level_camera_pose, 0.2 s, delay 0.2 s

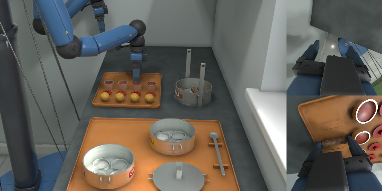R -24 648 1466, 0 100 0, -7 0 -100, 85. L -214 527 1819, 13 99 11, 14 9 -99, 94. Base. Camera 1494, 0 45 89, 100 0 0
R494662617500600500493500400085 L447632705513599511514509401094 B500500500

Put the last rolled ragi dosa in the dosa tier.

R494662617500600500493500400082
